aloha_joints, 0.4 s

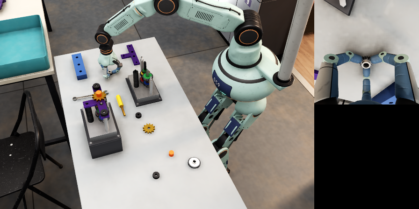R joints 33 58 68 5 48 -26, 504 -352 -3, 0 0 -100, 98 -19 0, 22, tips 0 -20 131, 16 9 130, -16 9 131. Torso joints 275. Base. Camera 899 843 1147, -33 -58 -75, -87 49 1
[0.580, 1.004, 1.179, 0.094, 0.846, -0.447, 0.15, 0.000, -0.020, 0.131, 0.016, 0.009, 0.130, -0.016, 0.009, 0.131, 0.275, 0.000, 0.000, 0.000]

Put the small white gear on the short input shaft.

[0.581, 0.989, 1.187, 0.095, 0.853, -0.448, 0.05, 0.000, -0.016, 0.129, 0.010, 0.006, 0.128, -0.010, 0.006, 0.128, 0.275, 0.000, 0.000, 0.000]
